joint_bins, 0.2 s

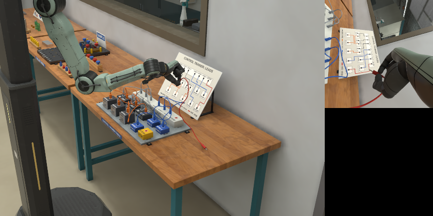R joints 45 17 98 59 -78 -96, 630 -277 291, 66 -17 -73, 58 74 35, 0, tips 25 46 128, 24 70 131, 8 54 76, -13 52 68. Torso joints 735. Base. Camera -489 -1837 1078, 49 75 -44, 84 -54 1

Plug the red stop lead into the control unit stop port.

128 128 120 140 124 94 1 128 128 129 128 128 128 128 128 128 128 128 128 128 128 128 128
